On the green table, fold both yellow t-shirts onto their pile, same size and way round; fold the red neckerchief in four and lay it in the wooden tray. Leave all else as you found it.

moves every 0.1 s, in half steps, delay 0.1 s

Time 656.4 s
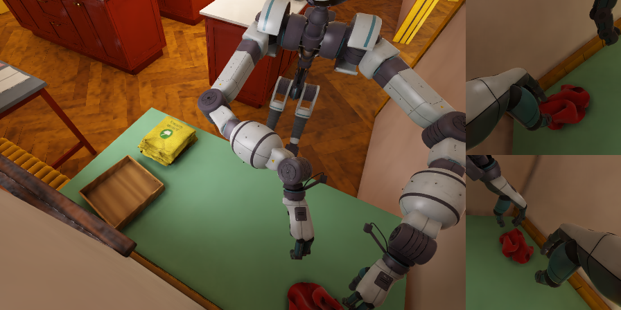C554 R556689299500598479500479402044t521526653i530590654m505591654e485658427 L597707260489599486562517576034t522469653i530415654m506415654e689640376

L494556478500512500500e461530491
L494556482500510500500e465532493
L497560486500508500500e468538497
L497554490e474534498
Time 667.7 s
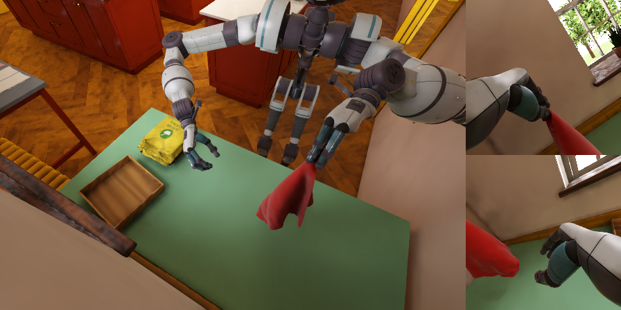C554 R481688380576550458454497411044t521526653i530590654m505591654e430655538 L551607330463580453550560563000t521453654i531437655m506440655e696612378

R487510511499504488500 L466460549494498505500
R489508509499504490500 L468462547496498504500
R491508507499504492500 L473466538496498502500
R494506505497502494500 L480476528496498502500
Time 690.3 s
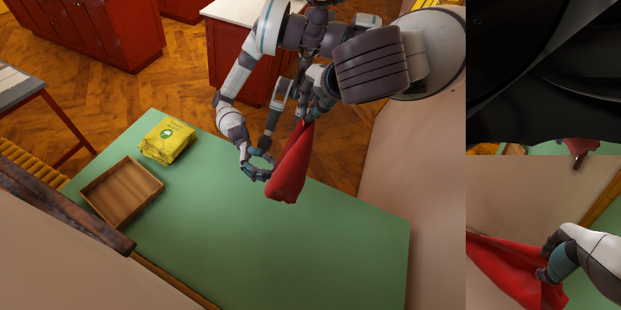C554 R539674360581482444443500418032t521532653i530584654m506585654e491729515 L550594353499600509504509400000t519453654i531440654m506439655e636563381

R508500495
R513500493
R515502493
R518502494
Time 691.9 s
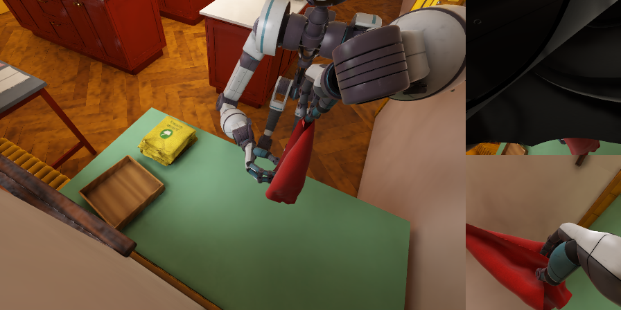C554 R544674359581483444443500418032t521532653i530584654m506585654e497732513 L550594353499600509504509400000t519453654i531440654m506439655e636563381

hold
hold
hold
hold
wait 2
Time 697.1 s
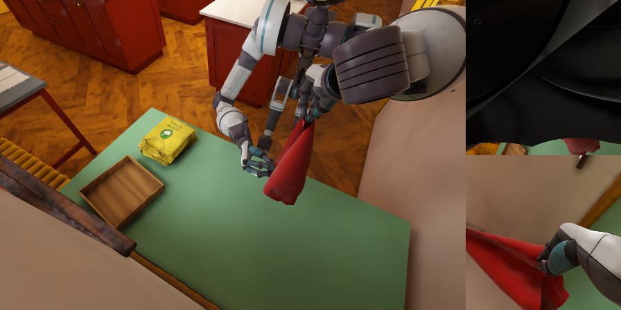C554 R538672361582489444444500417000t521549654i531562655m505559654e487727515 L550595353499600509505509401000t519453654i531440654m506439655e637563381

R456476524512498519500e417448511 L500500498500496500500e505516492
R458478522512498519500e425450511 L500504498500496498500e505514492
R458472520512496517500e426446508 L502502498500496500500e506504497
R460472520512496517500e428442508 L502504498500496500500
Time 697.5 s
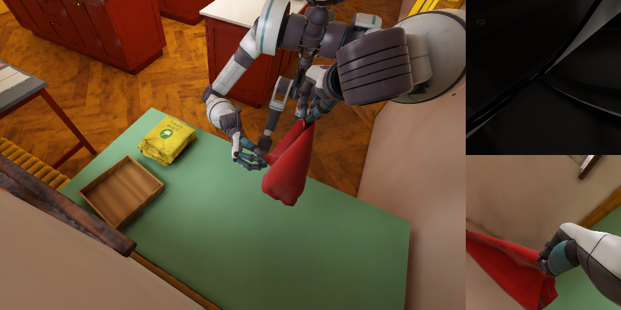C554 R530668365583504445445499416000t521549654i531562655m505559654e471717517 L550595353500600508508508401000t519453654i531440654m506439655e638566380

R462472519512498517500e430440506 L502502498500496500500
R463472517512498519500e432438504 L502502500500496500500
R465474517512498519500e436438502 L502504498500496500500e507514493
R469470515512498519500 L502504498500494500500e509518489
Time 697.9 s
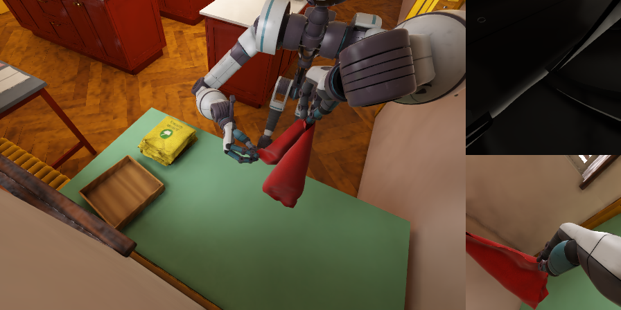C554 R522663369583518447446500416000t521549654i531562655m505559654e458705518 L550595353499600509511509401000t519453654i531440654m506439655e639566380

R471468515514498521500 L502504496502494500500e507520489
R471466513514498523500 L502502496502492500500e512514495
R471464515514498523500 L502504498502490502500e512506495
R471462515514498523500 L502506498502490502500
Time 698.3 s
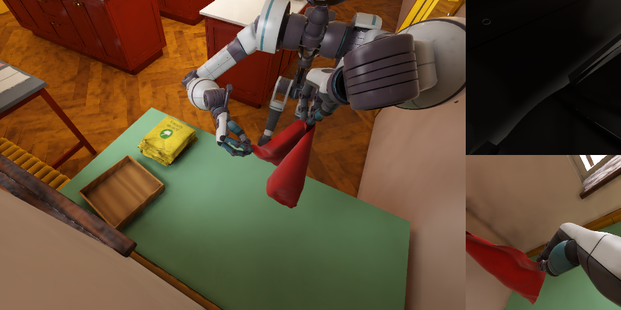C554 R516658372580534450447500415000t521549654i531562655m505559654e448692517 L551596352499600509516509402000t519453654i531439654m506439655e641569378

R471456513514498525500 L502504498502490502500
R475456510514498525500 L502506496502490500500
R477456508514498525500 L500508496502490500500e513518493
R477456508514498525500 L500508496502490502500e513522489
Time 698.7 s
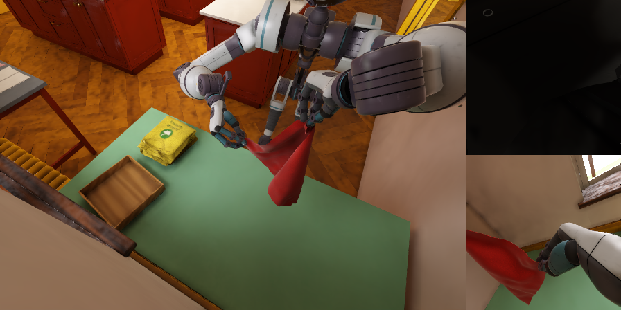C554 R510650375573551455448499414000t521549654i531562655m505559654e440679512 L551597352498599510523511403000t519453654i531439654m506439655e643571377

R475456508514498525500 L500508496502490502500e513522489
R479454510514498523500 L502506496502490502500
R479452508514498525500 L500506496502490502500
R481456508516498525500 L502510496502488500500
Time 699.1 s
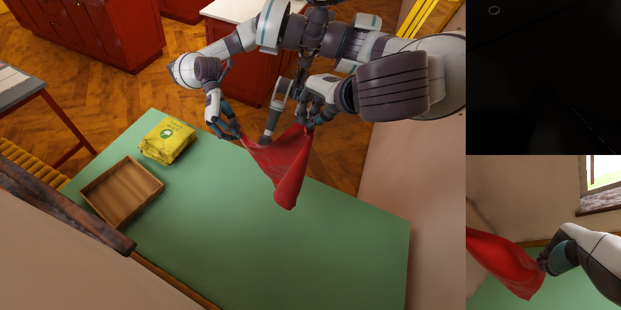C554 R505641377564566461449499414000t521550654i531562655m505559654e435667506 L551599351496599512529512405000t520453654i531439654m506439655e646574376

R482458506516498525500 L502508496502488500500e513520491
R484458503514500525500 L502508496502490502500e515522491
R486460501512500525500 L501508494502490502500e513522491
R488460503510500525500 L502508496502488502500e518514494
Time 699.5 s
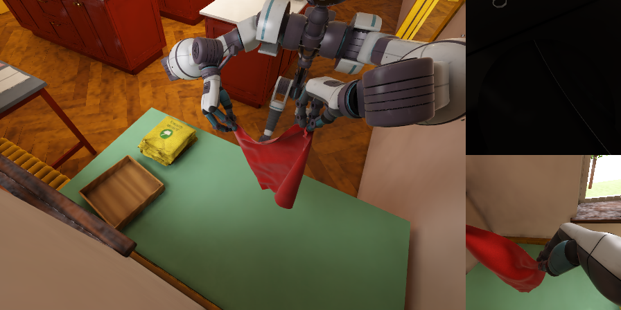C554 R501634378552580469450499413000t521550654i531562655m505559654e434657497 L551601350495599513536514408000t520453654i531439654m506439655e649578374

R490460505508502525500 L502506496502488502500
R490462505508502527500 L502508498500488502500
R490462503508502527500 L502508496500488500500e516516495
R492462501506502528500 L501510494502488500500e513520493
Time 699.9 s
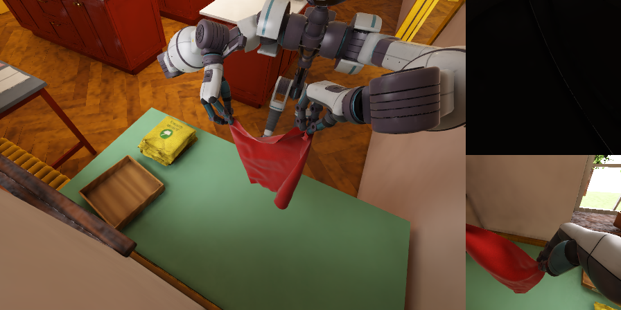C554 R498626379537589474450496414000t521550653i531562655m505559654e433647488 L551602349493599513543514411000t520453654i531439654m506439655e652580374

R492464501506502528500 L501512494502488502500e515524491
R492464501506502528500 L501508494502488502500e522516498
R494466503508504527500 L504508496500488502500e520514496
R496468502508504527500 L504510496502488502500e516516495
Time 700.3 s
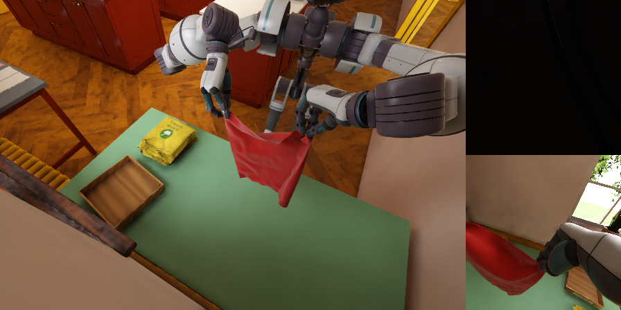C554 R495620380520595478450490414000t521550653i531562655m505559654e434639481 L551604348492599514551516415000t520453654i531439654m506439655e655584373

R496460500506502528500e504436474 L504506496500488502500e520516496
R498468498506502528500e499426486 L501512494502488502500
R496468498506502526500e499422492 L501512494502488502500e518522494
R498472500506502522500e501436492 L502506496502490502500e514516497
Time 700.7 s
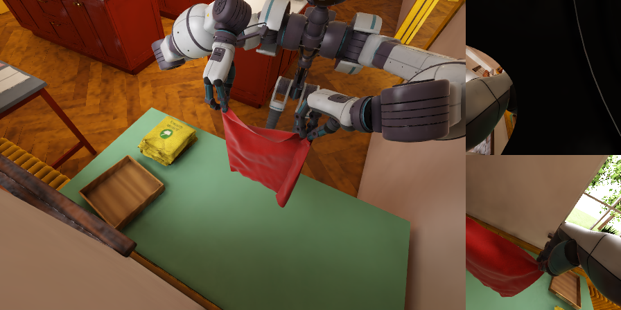C554 R494613380501598482450485414000t520550653i531562655m505559654e435625477 L551606347490599514557517420000t520453654i531439654m506439655e659587372

R500482500503502516500e503452494 L502508498500492500500
R500490500503500510500
R498494500500500504500 L500498500
hold
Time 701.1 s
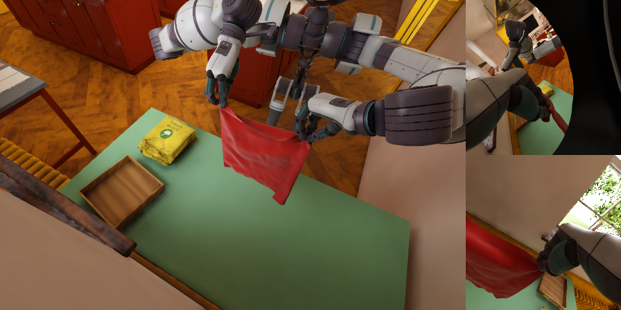C554 R493609380491598485452482414000t520550653i531562655m505559654e435618476 L552607346489599514561517422000t520453654i531439654m506439655e661588372

hold
hold
hold
hold
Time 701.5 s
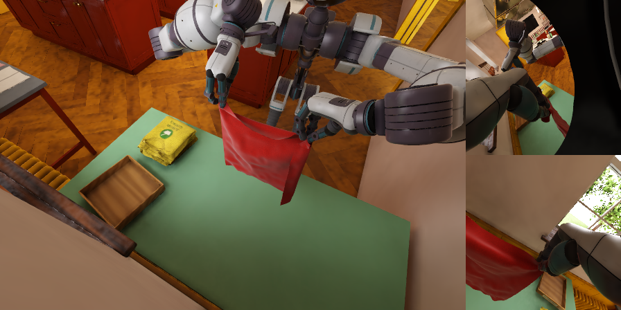C554 R493610380491598484451482414000t520550653i531562655m505559654e435619476 L552607346489599514561517422000t520453654i531439654m506439655e661588372

hold
hold
hold
hold
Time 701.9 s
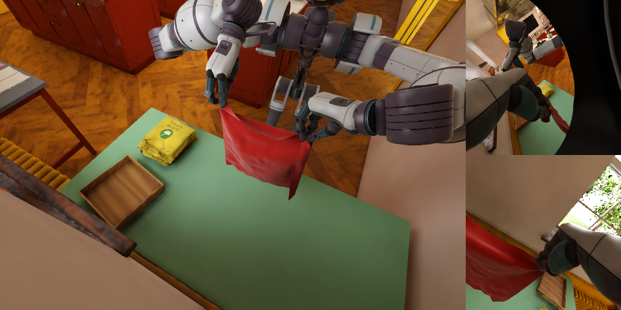C554 R493610380491598484451482414000t520550653i531562655m505559654e435619476 L552607347489598514561517422000t520453654i531439654m506439655e661588372

hold
hold
hold
hold
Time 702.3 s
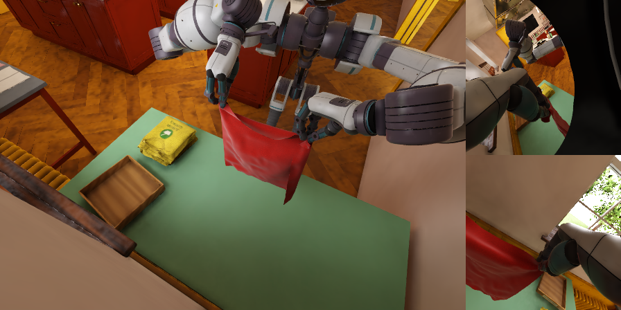C554 R493610380491598484451482414000t520550653i531562655m505559654e435619476 L552607346489598514561517422000t520453654i531439654m506439655e661588372

hold
hold
hold
hold
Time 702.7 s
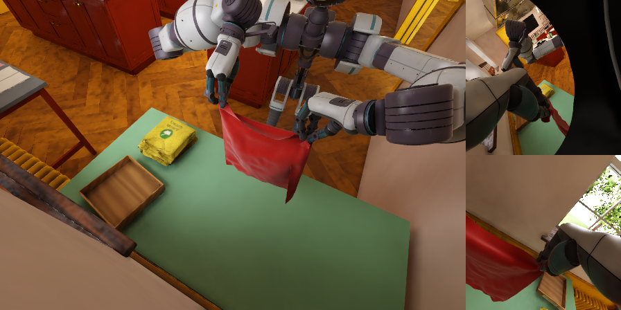C554 R493610380491598484451482414000t520550653i531562655m505559654e435619476 L552607346489598514561517422000t520453654i531439654m506439655e661588372

hold
hold
hold
hold
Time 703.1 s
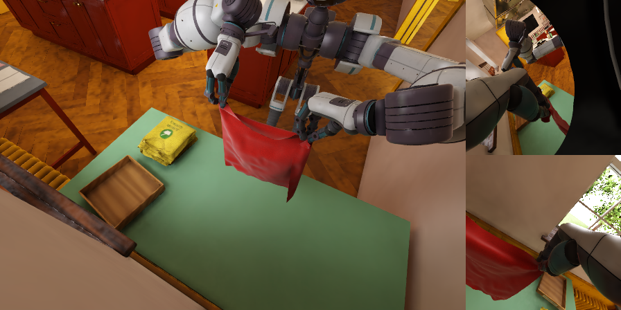C554 R493610380491598484451482414000t520550653i531562655m505559654e435619476 L552607346489598514561517422000t520453654i531439654m506439655e661588372

hold
hold
hold
hold
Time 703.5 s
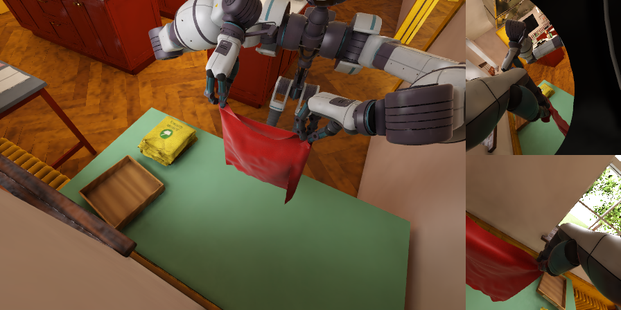C554 R493610380491598484451482414000t520550653i531562655m505559654e435619476 L552607346489598514561517422000t520453654i531439654m506439655e661588372

hold
hold
hold
hold
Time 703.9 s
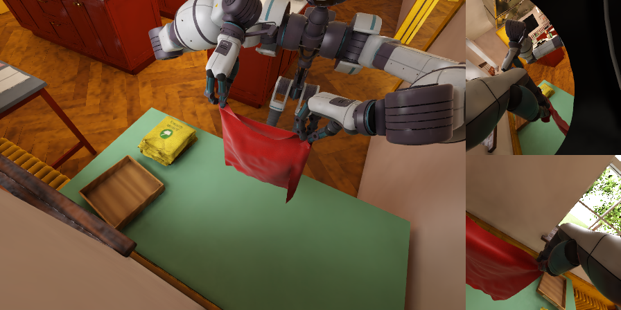C554 R493610380491598484451482414000t520550653i531562655m505559654e435619476 L552607346489598514561517422000t520453654i531439654m506439655e661588372

hold
hold
hold
hold
hold
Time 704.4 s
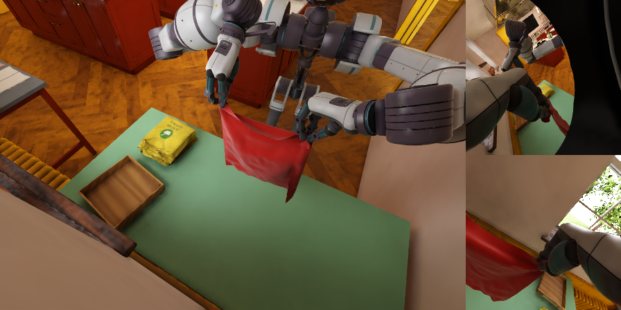C554 R493610380491598484451482414000t520550653i531562655m505559654e435619476 L552607346489598514561517422000t520453654i531439654m506439655e661588372

hold
Re500500500 L500512500502494498500e506520495
L500526500504488498500e511534491
L498546498506480497500e528544494
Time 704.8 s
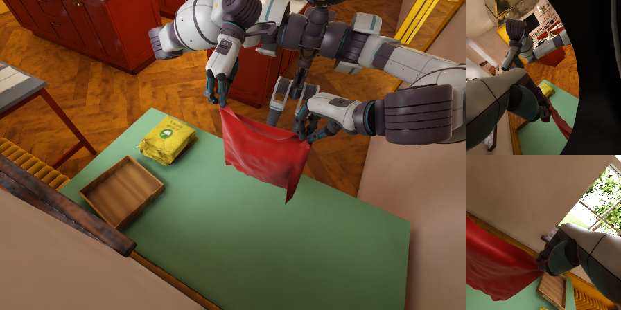C554 R493610380491598484451482414000t520550653i531562655m505559654e435619476 L552609347490598514564517425000t520453654i531439654m506439655e662591371

L498556498508474495500e534534497
L496560500508472495500e540526502
L494562505508472495500e538524503
L492556505508472495500e534520503
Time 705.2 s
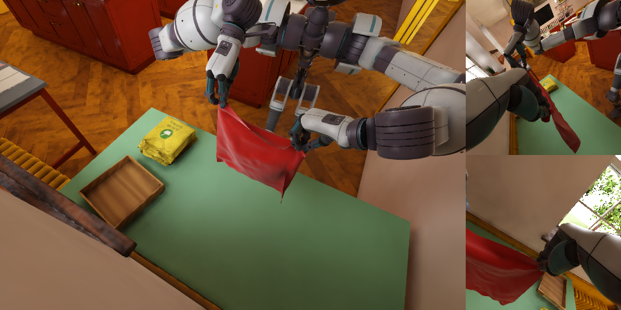C554 R493610380491598484451482414000t520550653i531562655m505559654e435619476 L551621347490598517577518439000t520453654i531439654m506439655e668597371

L490558505508470495500e532518503
L490558505508470495500
L488556505508470497500
L490554505508472497500
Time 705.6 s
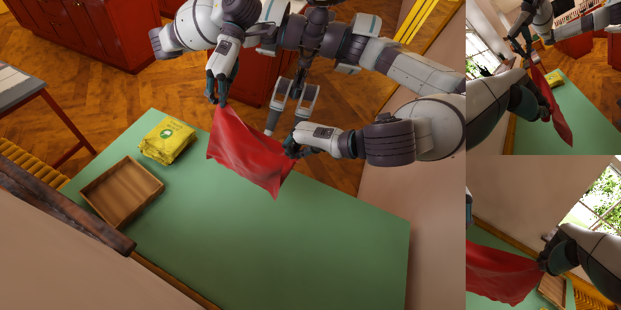C554 R493610380491598484451482414000t520550653i531562655m505559654e435619476 L549632348491597521588518456000t520453654i531439654m506439655e674601371

L489552507508472497500e524514504
L487550507508472497500e525508506
L483550510510474499500e520512504
L479548510510476501500e516516503
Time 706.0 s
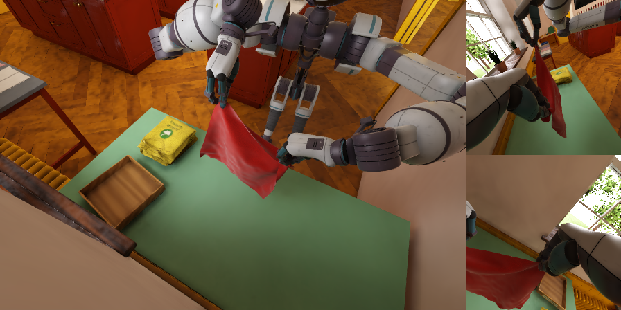C554 R493609380491598484451482414000t520550653i531562655m505559654e435619476 L546642350488596524595518475000t520453654i531439654m506439655e678603372

L477550512512476501500e512518501
L475546512512476501500e510514501
L471546517512476501500e504510500
L468544519510474501500
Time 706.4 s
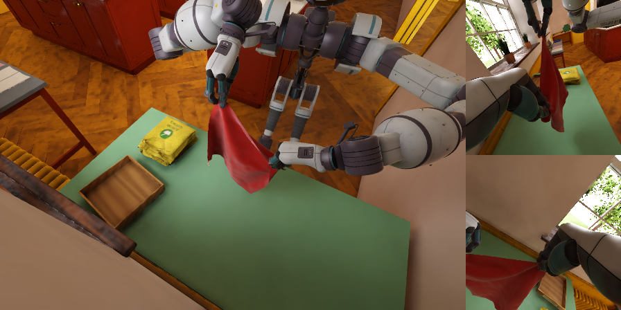C554 R493610380491598484451482414000t520550653i531562655m505559654e435619476 L541652352484594530598519492000t520453654i531439654m506439655e679606372

L464544521510474499500
L462542521510476499500
L460542524510476501500
L458542524510474501500e486492497
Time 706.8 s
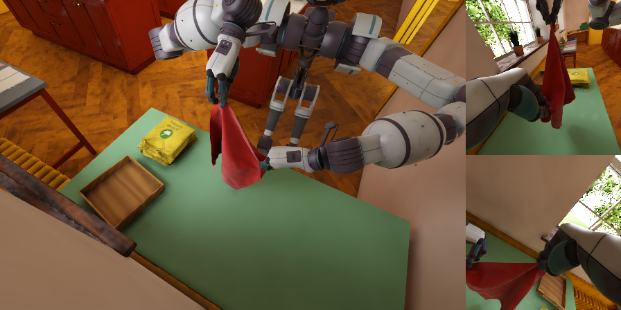C554 R493610380491598484451482414000t520550653i531562655m505559654e435619476 L533660357479592534598518510000t520453654i531439654m506439655e678606372

L458538524510476501500e484486497
L464530521508480501500e482482498
L474524518506486501500e484486497
L485510509e490490499
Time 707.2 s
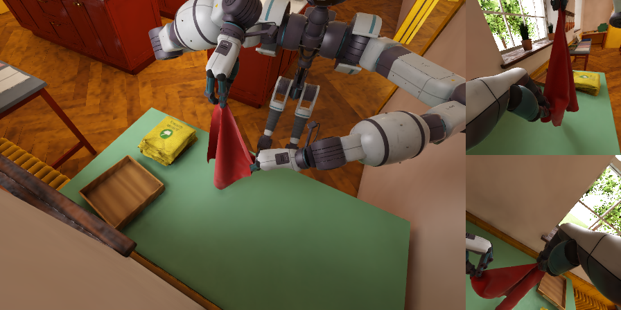C554 R493610380491598484451482414000t520550653i531562655m505559654e435619476 L526667361474589537595517525000t520453654i531439654m506439655e674604371

L494504503500496500500e496492500
L500500500500498500500
R502500500
hold
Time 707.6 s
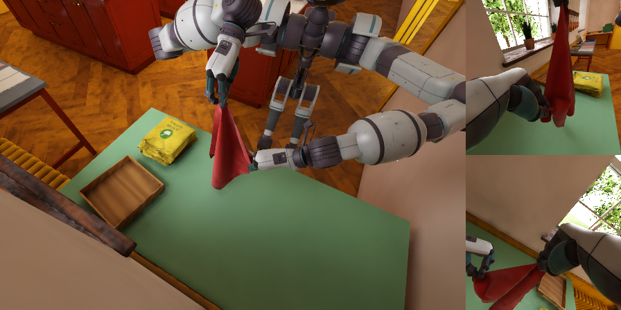C554 R493610380491598484451482414000t520550653i531562655m505559654e435619476 L525667362473589537595517527000t520453654i531439654m506439655e674603371

hold
hold
hold
hold
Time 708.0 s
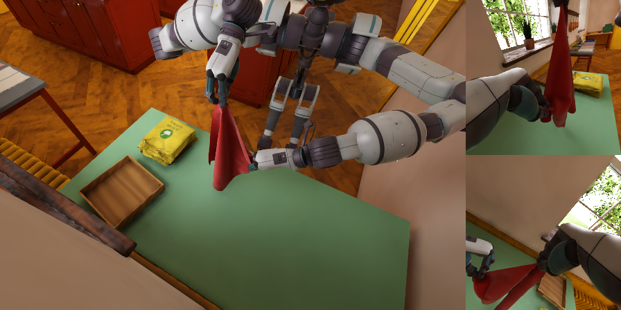C554 R493610380491598484451482414000t520550653i531562655m505559654e435619476 L525667362473589537595517527000t520453654i531439654m506439655e674603371

Lt503486495i499500500m500499498
Lt502503498i499488501m500487500
Lt502515499i499483500m500482500
Lt502519500i499480500m500478501
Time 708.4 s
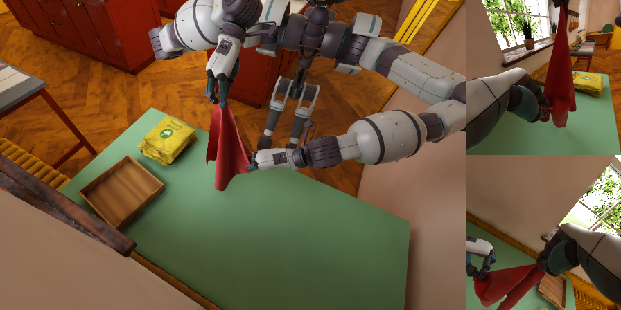C554 R493610380491598484451482414000t520550653i531562655m505559654e435619476 L525667362473589537595517527005t521455653i530431655m506428654e674603371

Li500482500m500486500
Lt500506500i500491500m500493500
Lt500501500
hold
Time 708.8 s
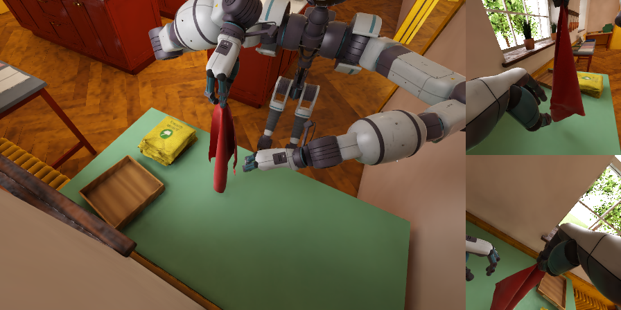C554 R493610380491598484451482414000t520550653i531562655m505559654e435619476 L525667362473589537595517527035t522470653i530415655m506415655e674603371

Lt500499500
hold
hold
hold
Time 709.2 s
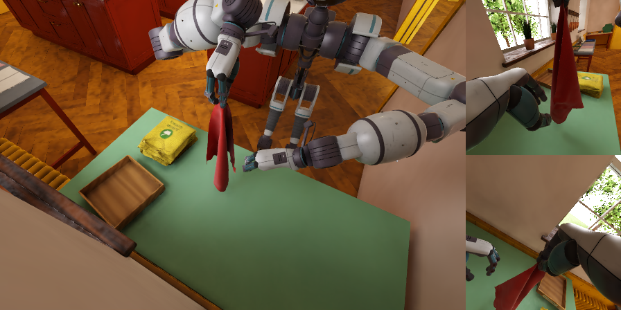C554 R493610380491598484451482414000t520550653i531562655m505559654e435619476 L525667362473589537595517527034t522469653i530415655m506415655e674603371

hold
hold
hold
hold
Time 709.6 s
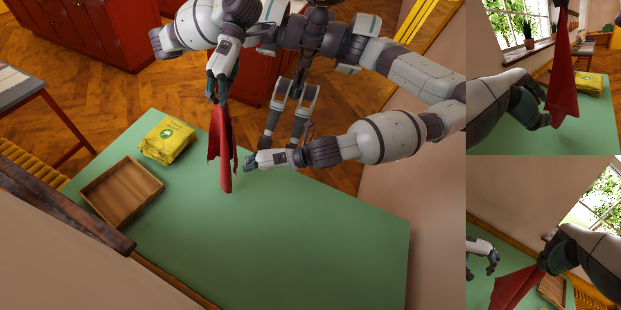C554 R493610380491598484451482414000t520550653i531562655m505559654e435619476 L525667362473589537595517527034t522469653i530415655m506415655e674603371

hold
hold
L506498497502494500500
L514496495506488501500
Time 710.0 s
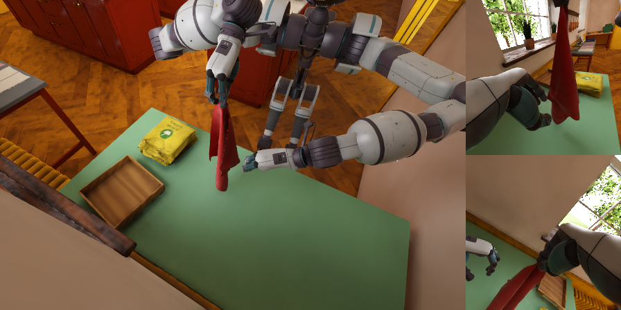C554 R493610380491598484451482414000t520550653i531562655m505559654e435619476 L525667362473589537594517528034t522469653i530415655m506415655e674603371

L523494490510482503500
L529496487514476503500
L531498487514474503500
L529498489514472505500
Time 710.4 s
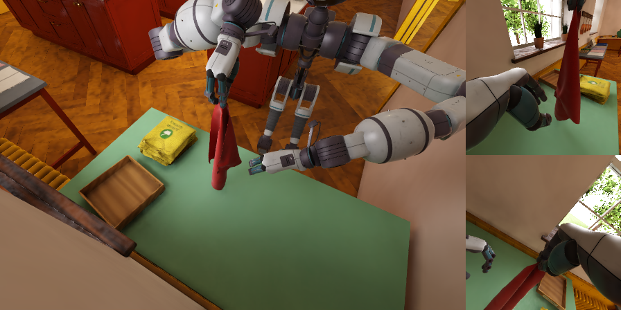C554 R493610380491598484451482414000t520550653i531562655m505559654e435619476 L530666359466585539589516543034t522469653i530415655m506415655e681600374

L529502489514472505500e528466518
L527502490516474505500e524460518
L527504490516474505500e521466516
L527504488516474505500e522470518
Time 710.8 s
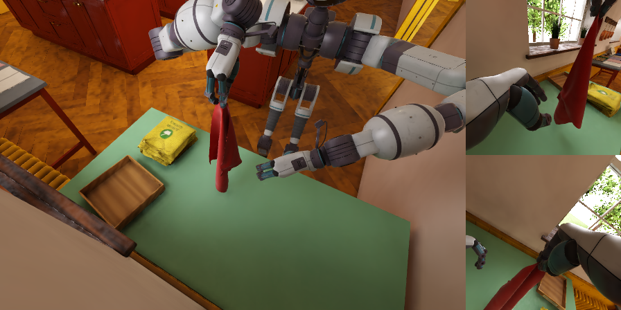C554 R493609380491598484451482414000t520550653i531562655m505559654e435618476 L535666357455579541578513561034t522469653i530415655m506415655e686593377

L527512490516474505500e518468517
L525510490516476505500e507460515
L525518492516476505500
L523512490517474507500
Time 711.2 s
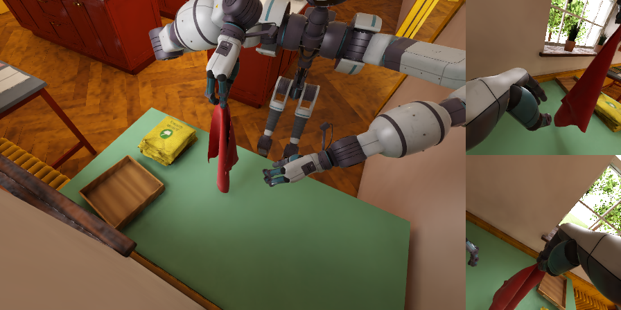C554 R493609380491598484451482414000t520550653i531562655m505559654e435618476 L540668355445573541566508575034t522469653i530415655m506415655e689586380

L524522494517474507500
L522522494516476505500
L517518492514480503500
L514516495510486503500
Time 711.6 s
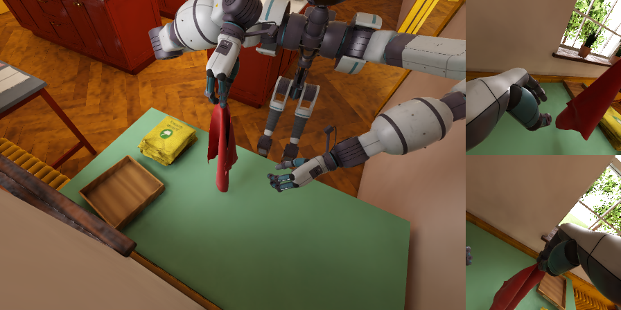C554 R493609380491598484451482414000t520550653i531562655m505559654e435618476 L544671354435566539553501585034t522469653i530415655m506415655e687579382

L506510497506492501500
hold
hold
hold
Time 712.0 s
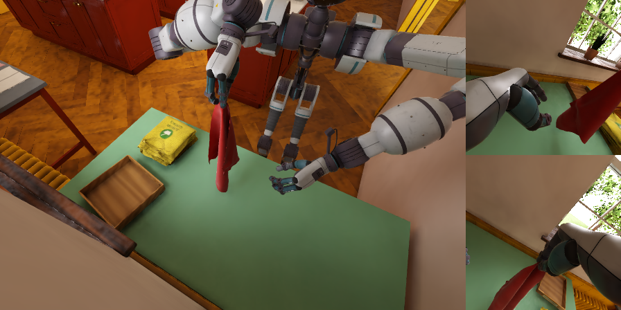C554 R493610380491598484451482414000t520550653i531562655m505559654e435618476 L545673353433564538549499587034t522469653i530415655m506415655e687578383

hold
hold
hold
hold
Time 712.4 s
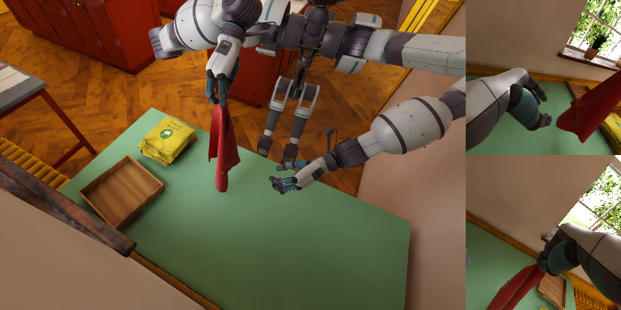C554 R493610380491598484451482414000t520550653i531562655m505559654e435619476 L545672353434564538550499587034t522469653i530415655m506415655e686578383

hold
hold
hold
hold
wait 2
